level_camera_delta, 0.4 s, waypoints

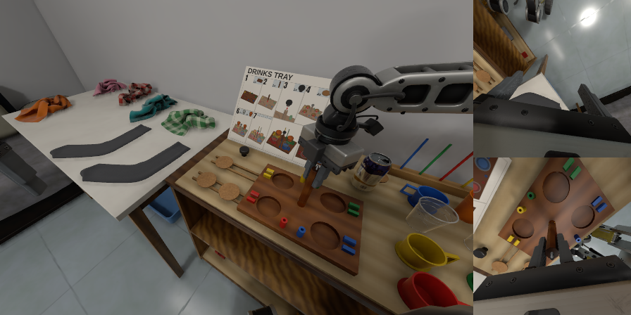R 183 305 272, 0 100 0, 40 0 -92, 21. L -359 199 148, 0 100 0, -98 0 -22, 110. Base. Head -13 41. Camera 442, 0 66 75, 100 0 0

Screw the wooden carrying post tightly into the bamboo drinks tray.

R500500500500501500519 L500500500 B500500500
